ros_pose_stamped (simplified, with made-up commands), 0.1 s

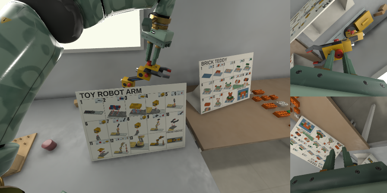R 512 -422 215, 57 40 -72, -82 18 -55, 22. L 631 134 320, 1 19 -98, 44 88 18, 25. Base. Head 18 42. Camera 226 26 486, 70 23 -67, 32 -95 0
right_pose: {position: {x: 0.5117, y: -0.4222, z: 0.2146}, orientation: {x: -0.636, y: 0.675, z: -0.055, w: 0.370}}
right_gripper: {position: 0.0221}
left_pose: {position: {x: 0.6312, y: 0.1340, z: 0.3200}, orientation: {x: -0.226, y: -0.969, z: -0.095, w: 0.016}}
left_gripper: {position: 0.0245}
base: {forward: 0.0000, left: 0.0000, turn_left: 0.000}
head: {pan: 0.321, tilt: 0.738}

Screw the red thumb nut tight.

right_pose: {position: {x: 0.5118, y: -0.4221, z: 0.2145}, orientation: {x: -0.636, y: 0.675, z: -0.055, w: 0.370}}
left_pose: {position: {x: 0.6319, y: 0.1339, z: 0.3204}, orientation: {x: -0.431, y: -0.898, z: -0.087, w: 0.036}}
left_gripper: {position: 0.0199}
base: {forward: -0.0001, left: 0.0000, turn_left: 0.000}
head: {pan: 0.323, tilt: 0.739}
